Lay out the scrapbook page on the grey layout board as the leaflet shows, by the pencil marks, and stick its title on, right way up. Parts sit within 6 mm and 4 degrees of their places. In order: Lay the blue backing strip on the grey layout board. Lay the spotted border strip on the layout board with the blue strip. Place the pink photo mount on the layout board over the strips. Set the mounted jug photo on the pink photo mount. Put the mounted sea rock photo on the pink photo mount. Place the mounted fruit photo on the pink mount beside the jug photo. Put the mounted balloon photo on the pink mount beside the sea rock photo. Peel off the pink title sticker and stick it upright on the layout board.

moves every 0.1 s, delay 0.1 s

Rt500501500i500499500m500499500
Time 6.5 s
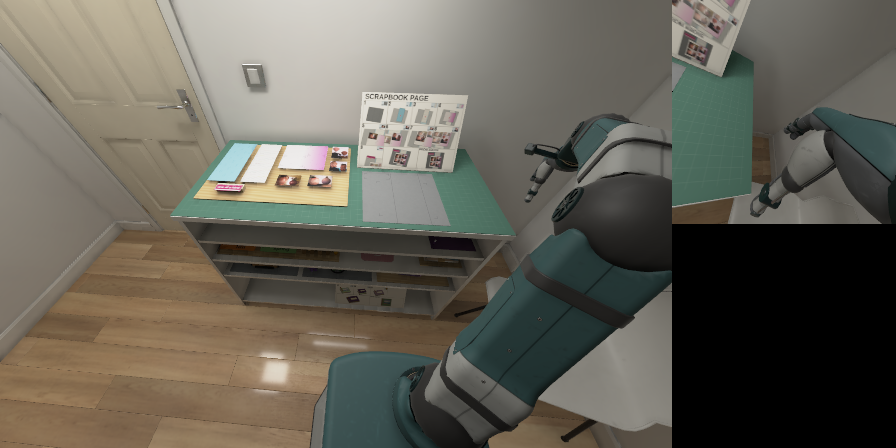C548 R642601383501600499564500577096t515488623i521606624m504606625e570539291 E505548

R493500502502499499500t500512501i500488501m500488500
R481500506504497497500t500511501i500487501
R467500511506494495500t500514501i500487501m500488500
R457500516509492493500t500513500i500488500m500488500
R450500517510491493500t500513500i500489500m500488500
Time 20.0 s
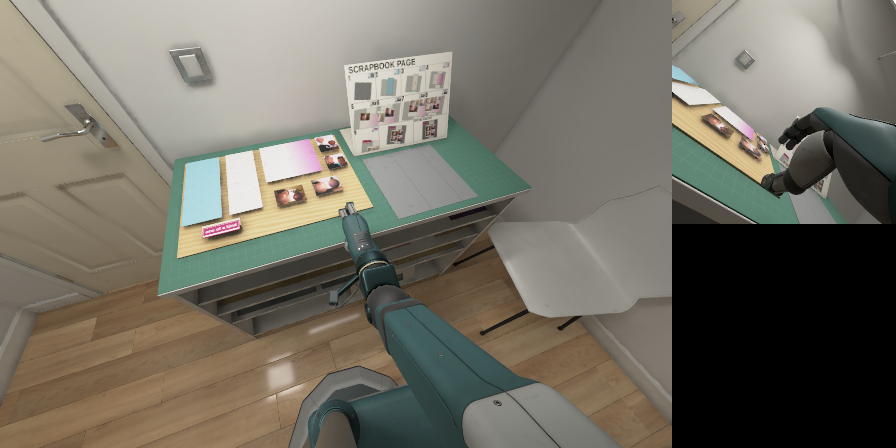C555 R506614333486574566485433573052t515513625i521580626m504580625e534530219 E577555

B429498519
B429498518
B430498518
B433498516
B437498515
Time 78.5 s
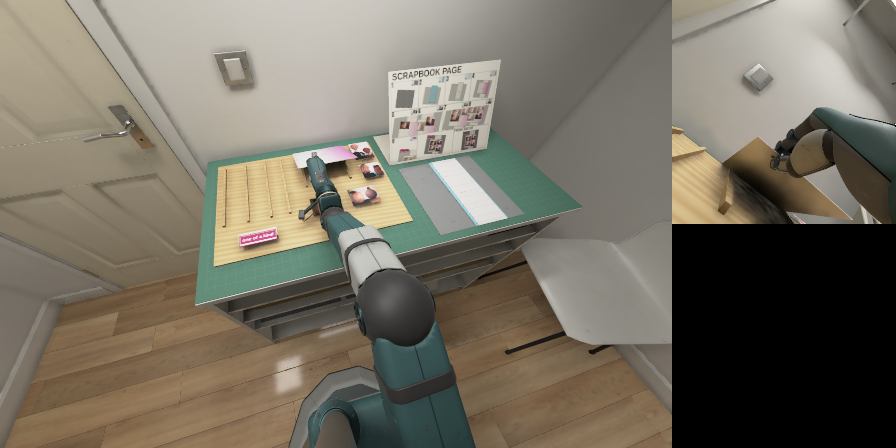C555 R479622401477545586488411544000t516539625i524549625m504551625e518574274 E577555

R504484489505500501500t505539478i494475486m500486492
R509481478506500501500
R514482467506501501500
R516484460505501501500t506537479i497473485
R516488459503501501500
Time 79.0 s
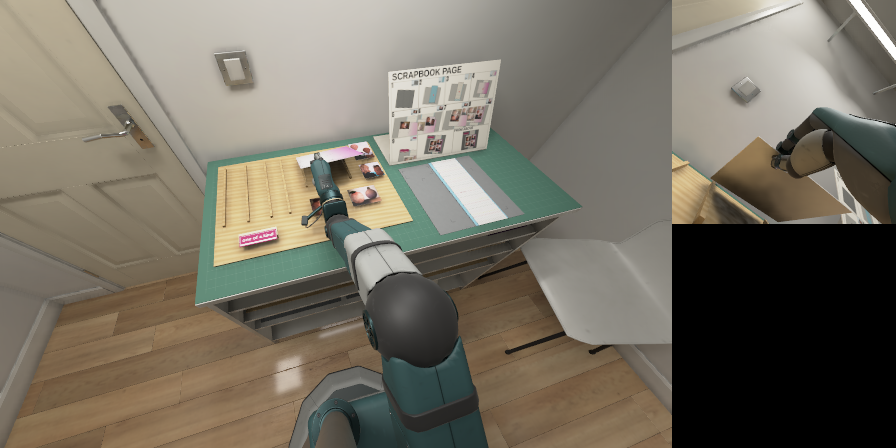C555 R484613388477536590490407535000t515540624i521549625m506551625e520562267 E577555

R516491458503501501500
R516492458503501501500
R516493458502501501500
R516494458502501501500
R516494457
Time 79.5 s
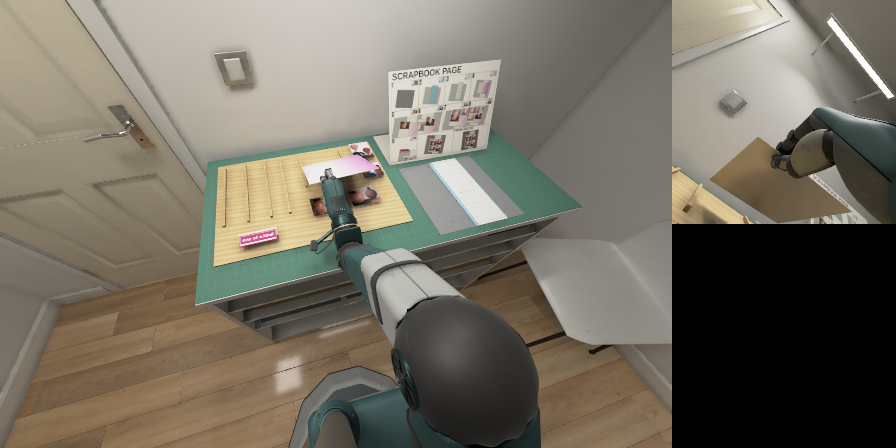C555 R493608366477532592492405531000t515540624i521549625m506551625e524549256 E577555

R516495458501501500500
R516496459501501500500
R515496461502501500500
R512497468
R509498477501501500500
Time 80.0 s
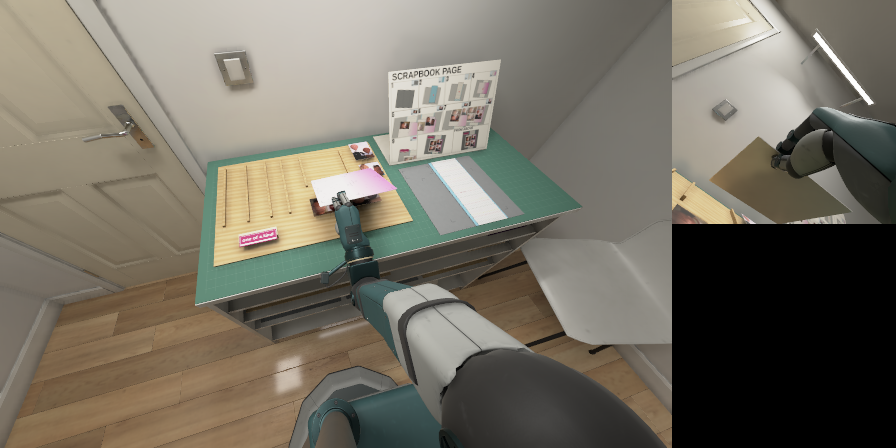C555 R501606346479530593493404529000t515540624i521549625m506551625e527542247 E577555

R505500488
hold
R500500500
hold
Rt507537479
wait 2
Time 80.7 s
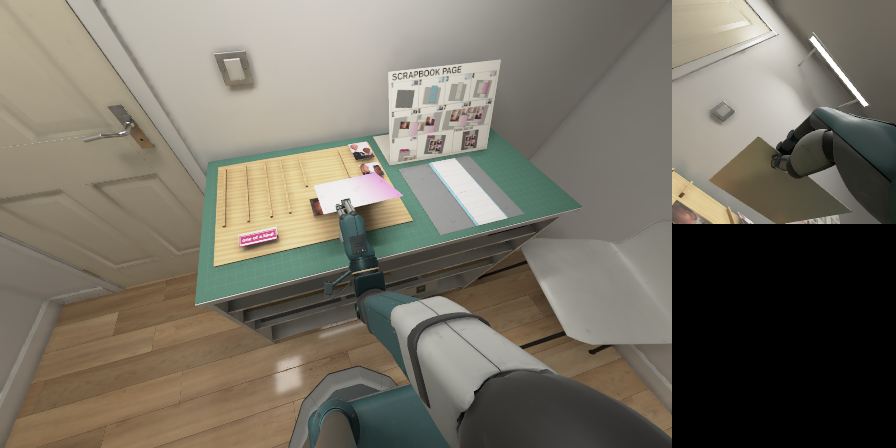C555 R502606342479529593493404528000t515540624i521549625m506551625e528540244 E577555

hold
hold
B503500500
B513500499
B527500498
B540500497
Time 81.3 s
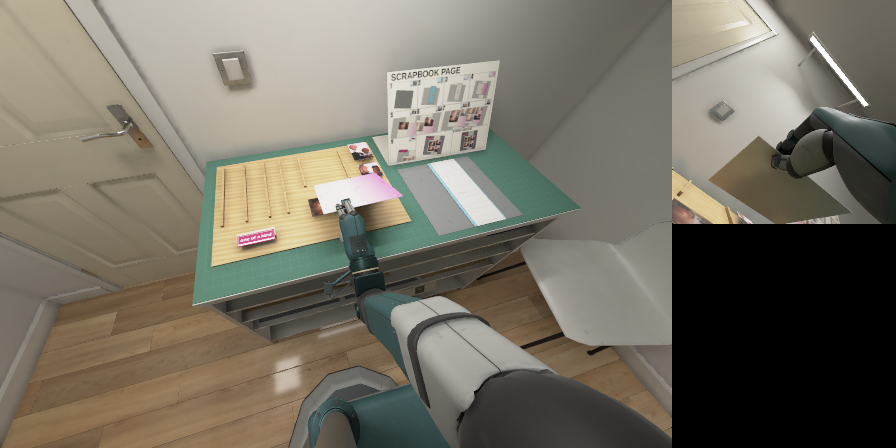C555 R503606342480529593493404528000t515540624i521549625m506551625e529540244 E577555

B550500496
B558500495
B562499495
B562499495
B557500497
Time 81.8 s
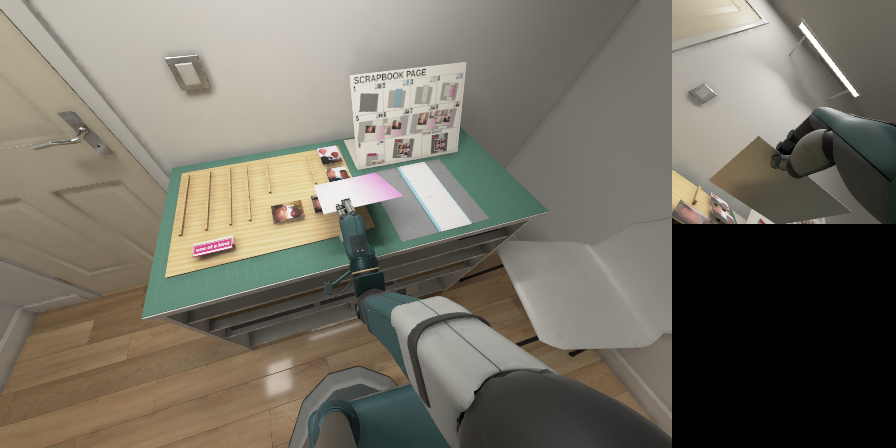C555 R502606342479529593493404528000t515540624i521549625m506551625e528540244 E577555

B550500498
B540500498
B527500498
B513500499
Rt508538479m499485492 B509500501
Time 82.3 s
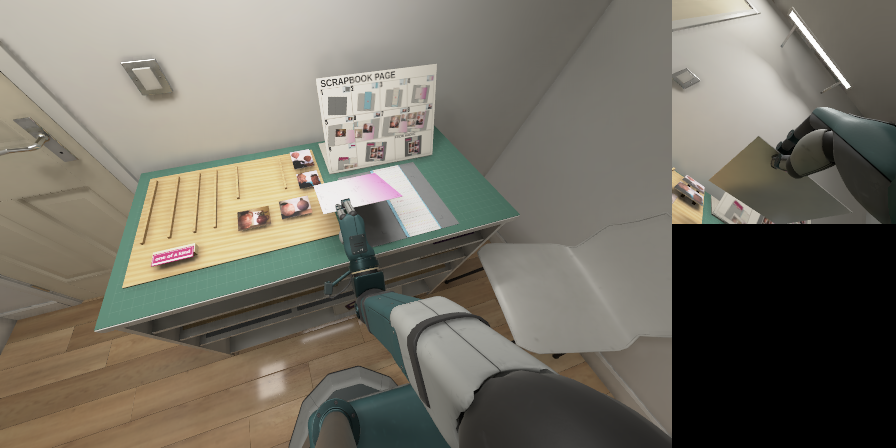C555 R502606342479529593493404528000t515540624i521549625m506551625e528540244 E577555

B516500504
B530500506
B543500507
B553500509
B559500511
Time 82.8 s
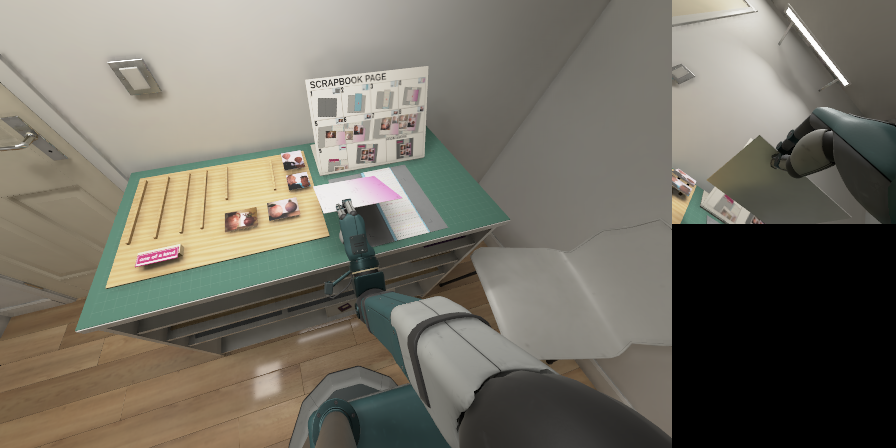C555 R503606342480529593493404528000t515540624i521549625m505550625e528540244 E577555

B561501512
B560501512
B555500509
B547500506
B536500507
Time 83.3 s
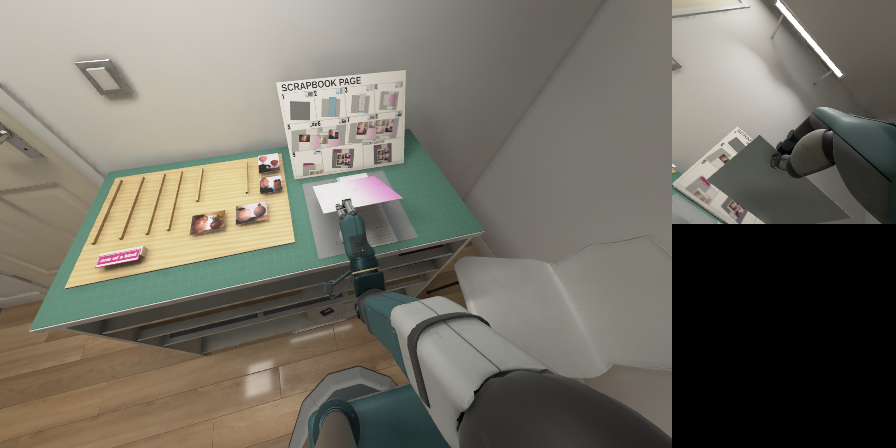C555 R502606342479529593493404528000t515540624i521549625m505550625e527540244 E577555

B523500505
B510500502
hold
hold
hold
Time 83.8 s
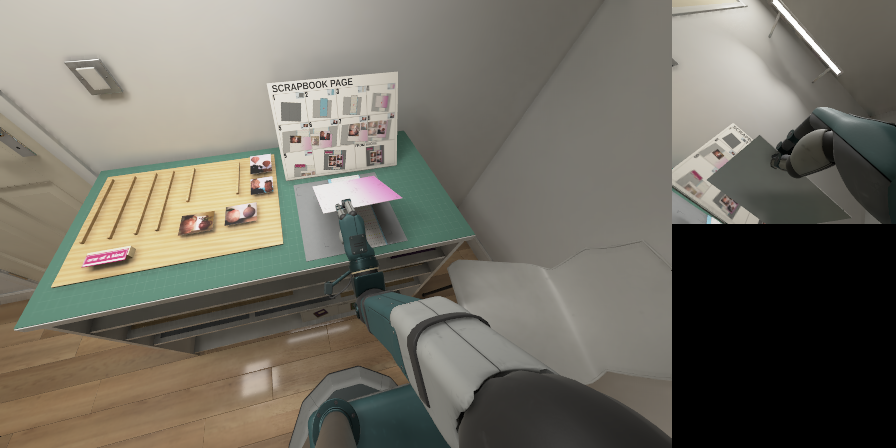C555 R502606342479529593493404528000t515540624i521549625m505550625e528540244 E577555

R500501501
R499509505498500500500
R499517509496500499500
R500520508496500499500
R500519505
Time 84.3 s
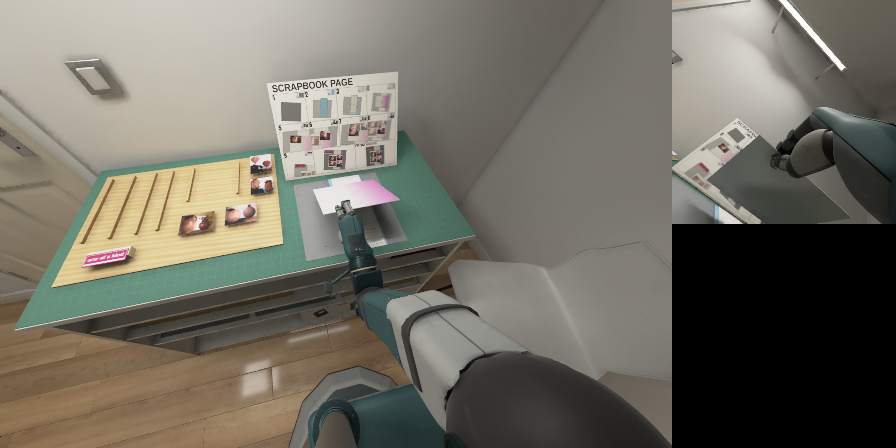C555 R502612345480533592493406533000t515540624i521549625m505550625e527542248 E577555

R500515502499500500500
R500512500
R501510497i497474485
R501509496
hold
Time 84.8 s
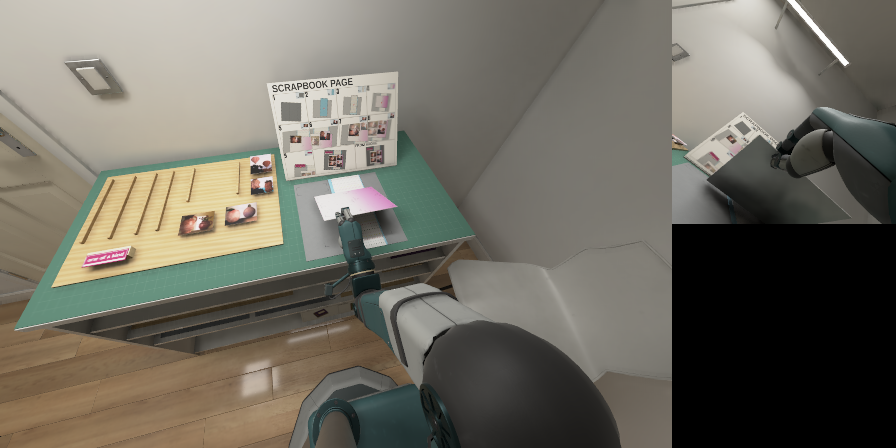C555 R502618344480534592493406533000t515540624i521549625m505550625e526546253 E577555

R500502499
hold
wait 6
R501500500t504520492i498487494m500492496
Rt500501500i500499500m500499500
Rt500498500i501502500m500502500
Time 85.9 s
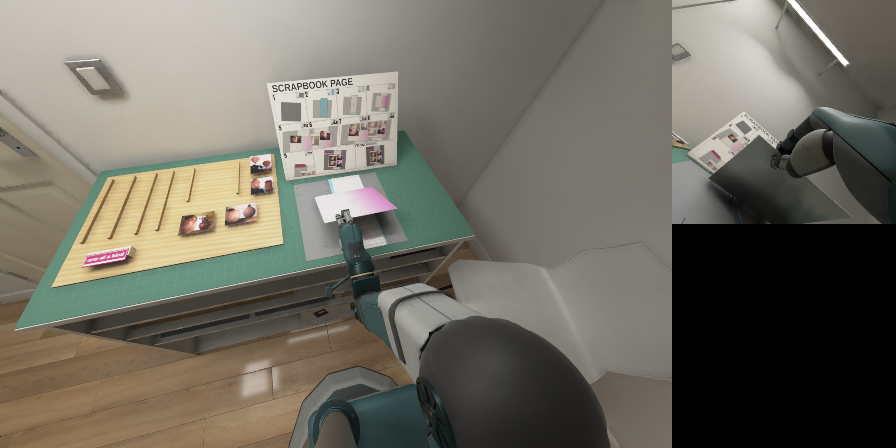C555 R502619344480534592493406533000t515540624i518550625m505550625e526546253 E577555

Rt500496499i503504500m500505500
Rt500491500i501512500m500513500
Rt500488500i501517500m500514500
Rt500491500i500511500m499510500
Rt500496500i500504500m499503500
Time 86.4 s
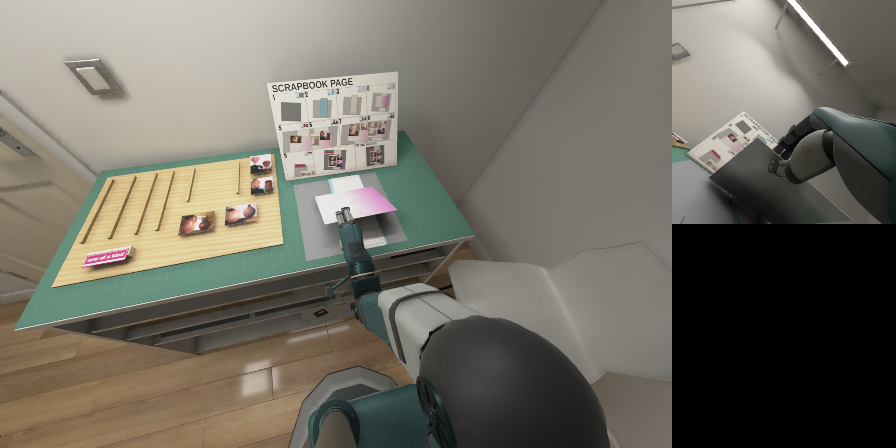C555 R502619344480534592493406533020t515529625i521564626m505563625e526546253 E577555

Ri500499500
Rt500501500
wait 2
R500504498497500499500
R501510495492500498500
R501515493488500498500
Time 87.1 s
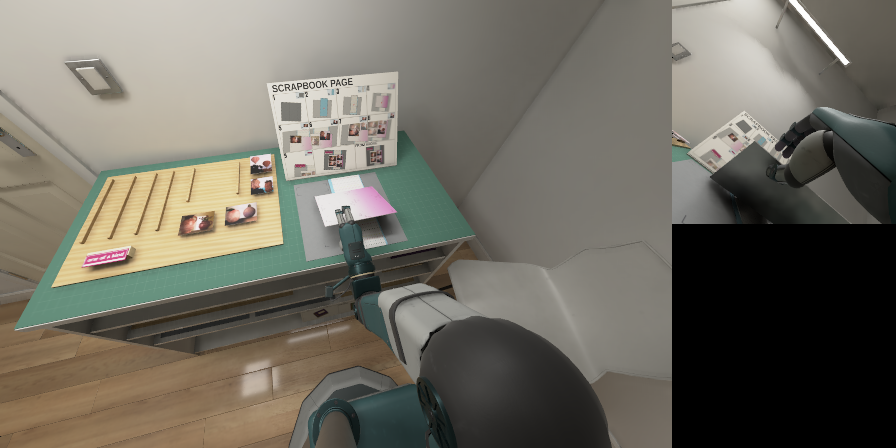C555 R503620344480536591492407535022t515527624i521565625m504564625e526546253 E577555

R501518494485500497500
R500518496484500496500
R499517498483500496500
R499514498484500497500
R499511499487500497500
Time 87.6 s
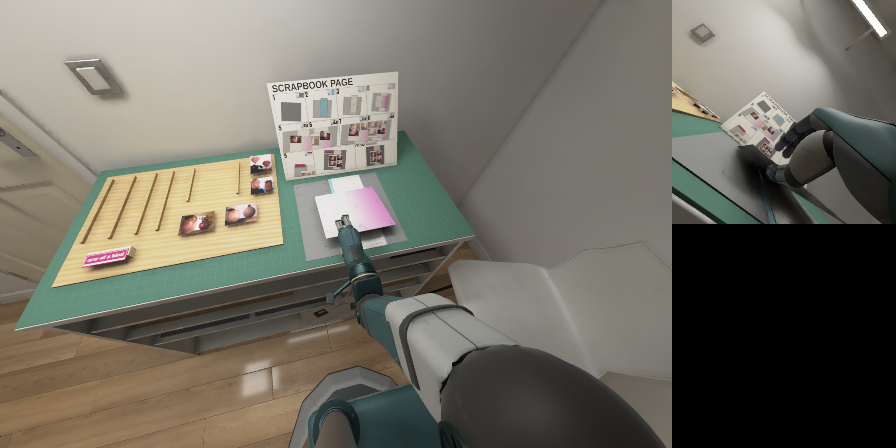C555 R503631341483562577487421560022t515527624i521564625m504564625e528541246 E577555

R500508498489500497500
R501505497490500498500
R501502495491500498500
R501500494492500498500
R502499492492500498500
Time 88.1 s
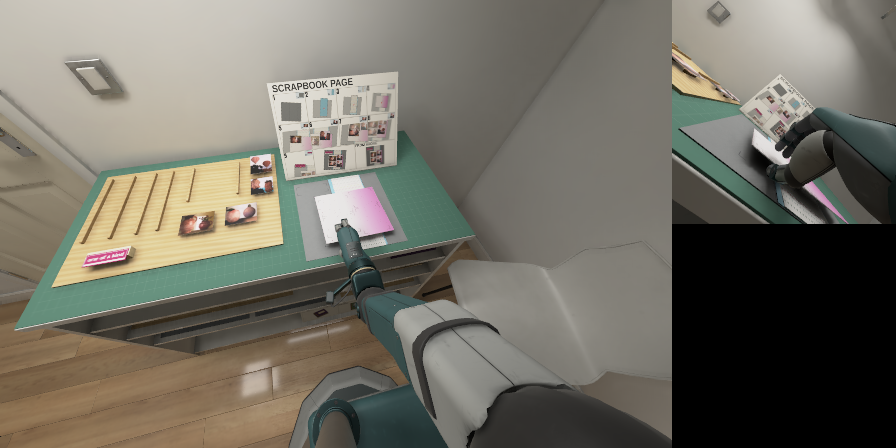C555 R503635339485575565484434573022t515527624i521564625m504564625e529538241 E577555

R502498491494500499500t500501500
R502495492496500499500t500502500
R502490493499500500500
R501489495501500500500
hold
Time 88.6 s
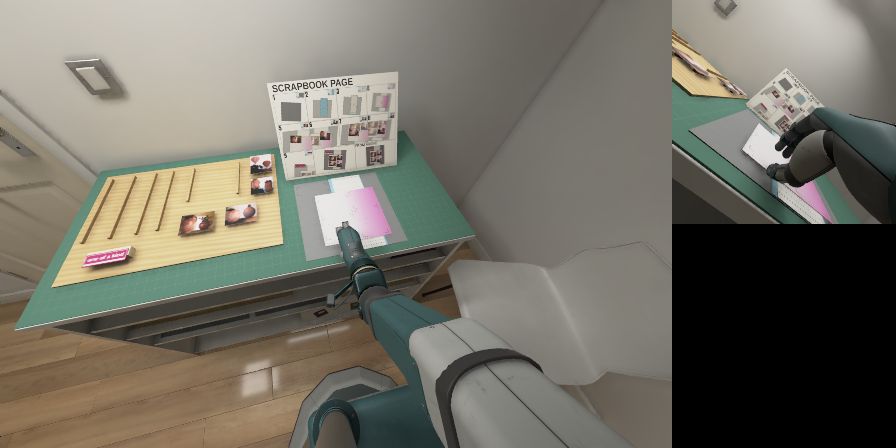C555 R504632335487580558483440578020t516529624i521564625m504564625e531534233 E577555

R500498500
hold
hold
R500491505t500488500i500512500m500512500
R501482513501501500500t500477500i500524500m500524500
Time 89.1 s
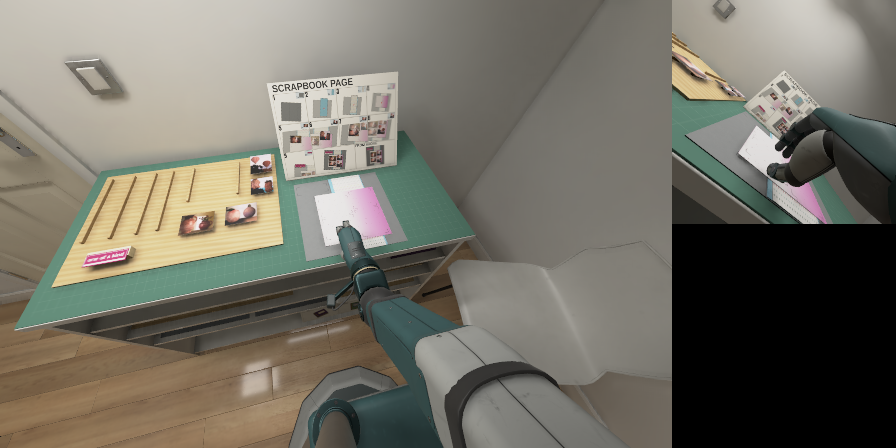C555 R504631335487580559482440578021t516529624i521565625m504564625e531534232 E577555

R502478527502502501500t500471500i500529500m500529500
R502480540502502501500m500521500
R502485548503502500500
R503489549504502500500
R503492549504502501500t500498500
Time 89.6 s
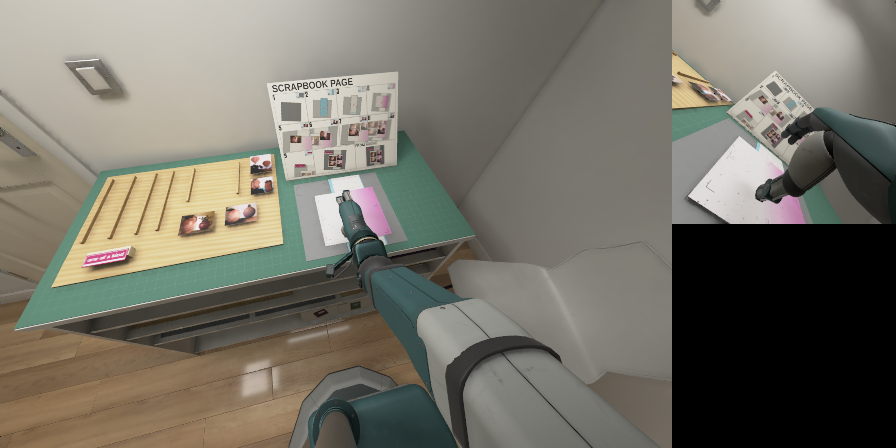C555 R505621353488578562485437576081t515499625i521595626m504595626e531537239 E577555

R502495547503502501500
R502497538503502500500
R503498526503501500500
R502498514
hold
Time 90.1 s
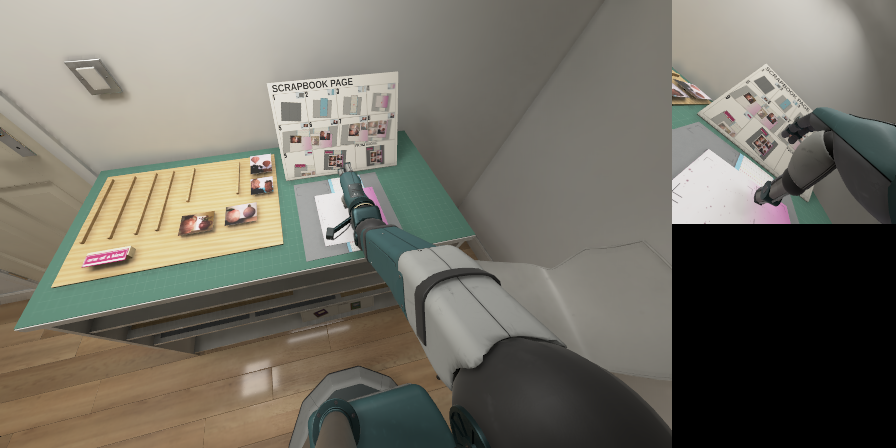C555 R506619373489575566488434574083t515498625i521595626m504595626e530544250 E577555

hold
hold
B497500499
B487500496
B473500491
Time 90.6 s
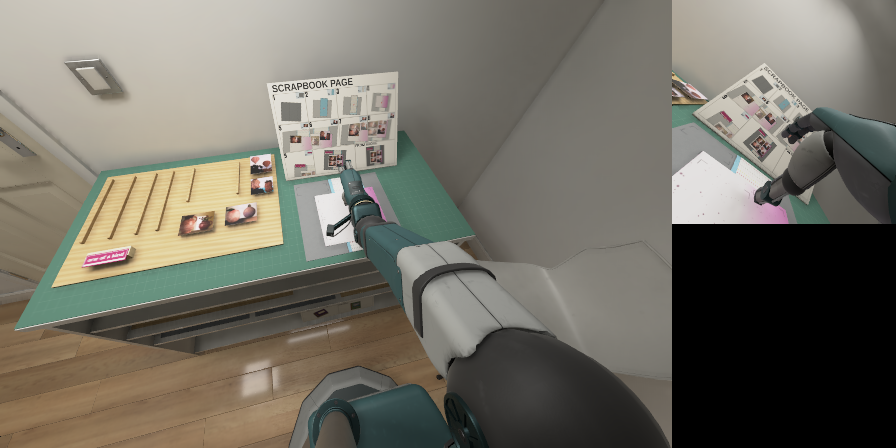C555 R506618374489574566488433573083t515498625i521595626m504595626e528544250 E577555

B460500487
B449501483
R500500500 B442501480
B439501480
B440501481
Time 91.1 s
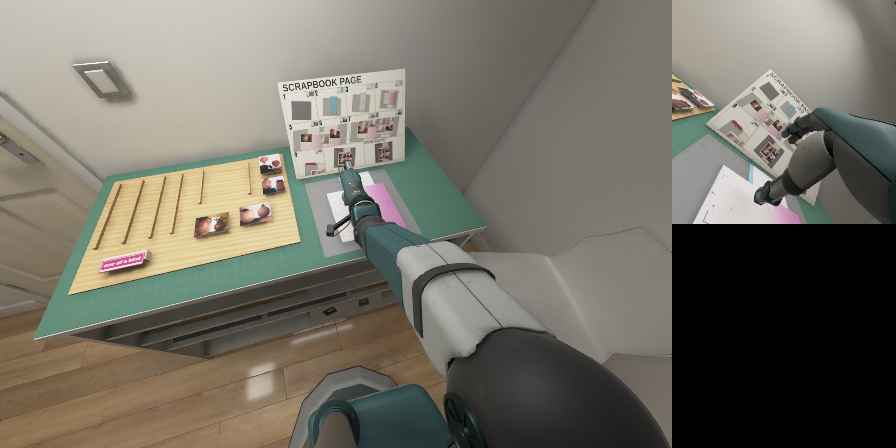C555 R506618374489574566488433573083t515498625i521595626m504595626e527544250 E577555

B444501482
B452501485
B463501488
B477500493
B490500499
